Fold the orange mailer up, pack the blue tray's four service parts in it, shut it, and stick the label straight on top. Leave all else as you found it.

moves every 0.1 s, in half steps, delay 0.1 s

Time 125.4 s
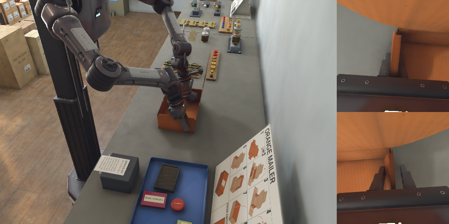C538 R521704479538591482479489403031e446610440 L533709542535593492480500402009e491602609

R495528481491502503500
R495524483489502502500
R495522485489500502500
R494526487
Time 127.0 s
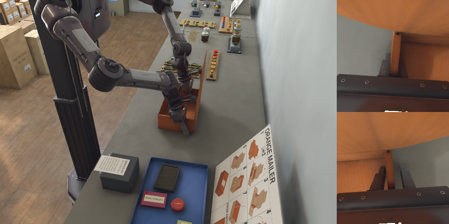C538 R521708478537591480479488403030e446612442 L533709542535593492480500402009e491602609

R501502496511500496500 L501518506
R504496503515500495500 L508502503498500489500
R501484516515498495509e491488480 L510482500498502487531
R478444522511498496500e485478469 L495450503e506474525
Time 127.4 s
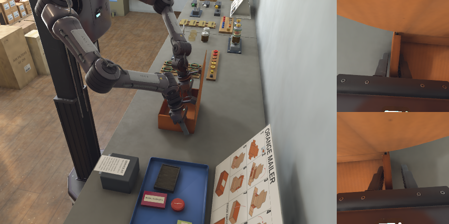C538 R522706480539592489478498402040e444610438 L534707542537593492479500402033e491602610

R452406516504498499540e475470457 L470422509e505462540
R442398498498490502540e470464452 L455410514e502464543
R443410476495478505537e468458452 L454414520e499468540
R459446444494460511500e464454451 L467426539500500498500e491466551
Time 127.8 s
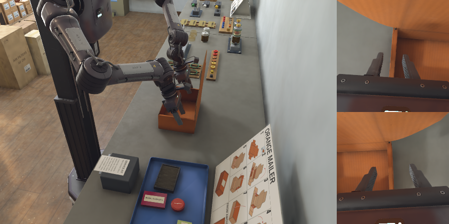C538 R513689480539592492484498401075e439605430 L527692544540591491479500402040e492596617

R476480418493448515500e463454455 L481440560498500498500e480464565
R482498407491444517500e466458463 L494456578499500496500e468466576
R484500408491442517500 L500468587501500496500
R482498407491442517500 L501470594501500496500
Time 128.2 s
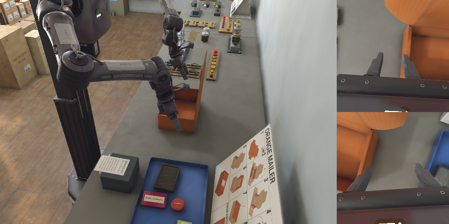C538 R507684460529596501529493405091e429593418 L524679560542590491479500402040e485586637

R478496407489442514500 L499470593499500496500
R478496407489442514500 L498470591499500496500
R478498407491442517500 L500470589499500496500
R482498407491442515500 L502470590
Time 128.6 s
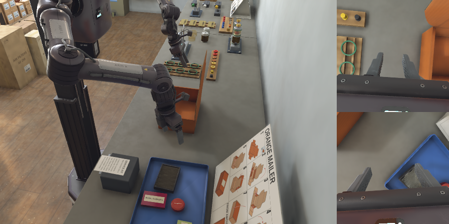C538 R503683441517598504564492424091e425589416 L524673578545589490479500402040e473581650

R483500405489442514500 L502472590501500496500
R483510403489442516500e533484510 L500472589499500496500
R484528410491446515500 L500470589499500496500
R487562435492460509500 L502470592499498496500
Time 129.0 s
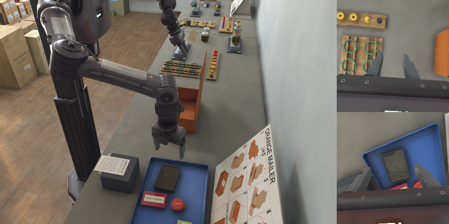C538 R500685420504600502591497459091e428585416 L525666598547588490478500402040e455575662

R488590463495476505500 L499472583499500496500
R495564485 L499482551
R498522498498498500500 L499494518
R498502500
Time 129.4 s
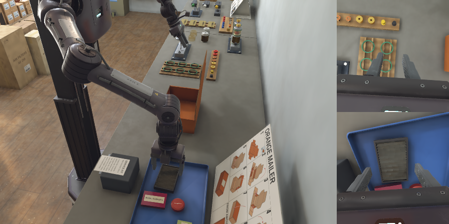C538 R498699413500600500596500473091e435590421 L525662612549586489478500402040e440570667

hold
R496500499500500500500
hold
R498498502 L496500497
L496502497
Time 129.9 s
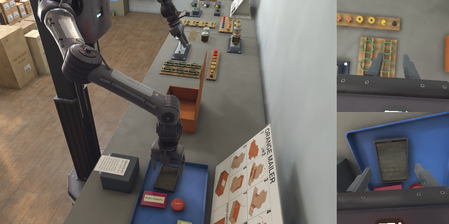C538 R498699413500600500596500474091e435590421 L525662612549586489478500402040e440571667

L498502498
hold
hold
hold
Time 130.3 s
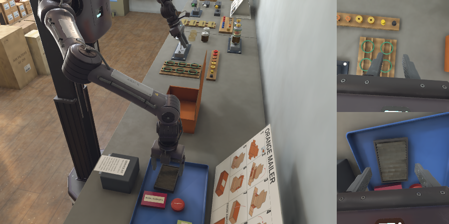C538 R498699413500600500596500474091e435590421 L525662611549587489478500402040e441571667

R498524500
R498548500500500500497
R496550501
R498536502
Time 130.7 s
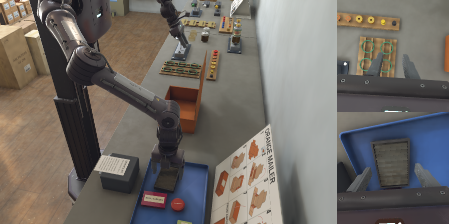C538 R498706413500600500596500474091e437593423 L525662611549586489478500402040e441571667

R498520502
hold
R496498499500500500497
hold
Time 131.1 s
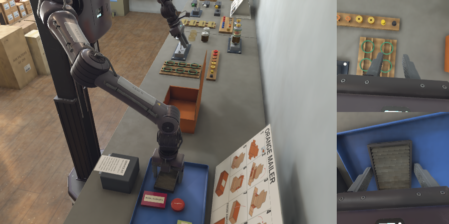C538 R498710413500600500596500474085e439596425 L525662611549586489478500402040e441571667

R496498499500500500497
hold
R498498500500500500497
hold
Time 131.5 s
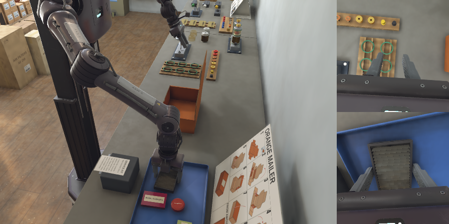C538 R498710413500600500596500474079e439596425 L525662611549587489478500402040e441571667

R498498502500500498497
hold
R496498499500500500497
hold
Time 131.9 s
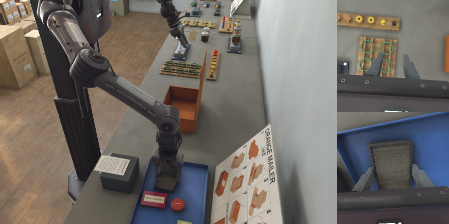C538 R498709413500600500596500474075e439596425 L525662611549586489478500402040e441571667

hold
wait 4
R494498501
R492498501
hold
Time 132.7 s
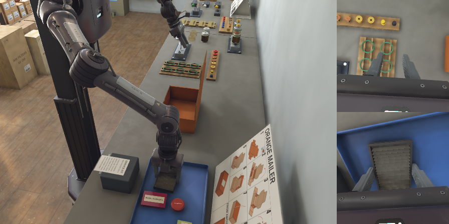C538 R498709413500600500596500474075e438596425 L525662611549587489478500402040e441571667

hold
R498444502
R499392508500504500500
R501386527500522498500
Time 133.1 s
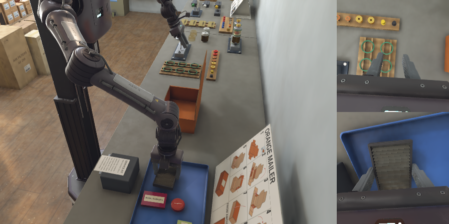C538 R498701413500600500596500473075e436594423 L526662611549587489478500402040e441571667

R499410553502542498500
R502444567504554501500e495486495
R505472574506560501500e508498503
R505488576506562499500e507508505
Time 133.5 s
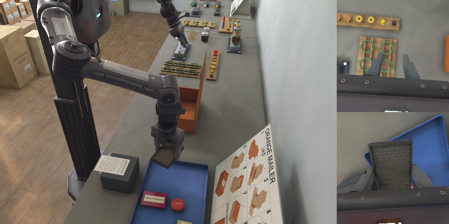C538 R499685427501600502579500439075e430586417 L525662612549586489478500402040e441571667

R503490574504562499500
R503490572504560499500
R503490574504560499500
R503490574504562499500
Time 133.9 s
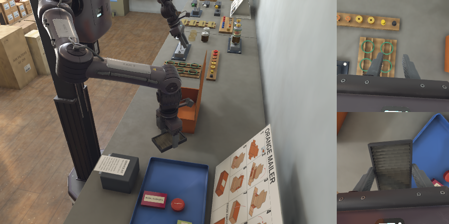C538 R500683441503600504548502412075e431588418 L525662611549587489478500402040e441570667

R503490574506562499500
R506490578507562497500
R507492585504560499500 L498498500
R512492600504550499500e545518533
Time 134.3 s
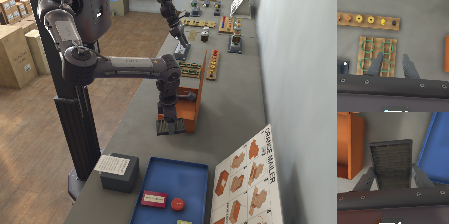C538 R502681458507600505503505400075e433592420 L525662612549587489478500402040e441570667

R519494617503540496500e559516545
R525496622501524496500e573506558
R529500623e577504569
R531500621501502496500e571514580
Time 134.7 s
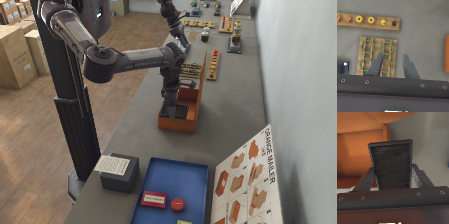C538 R507681484510599504478506403075e445595430 L525662612549586489478500402040e441571667

R529500621e564514587
R527500623501500496500e562510597
R527506619
R524532604498500502500
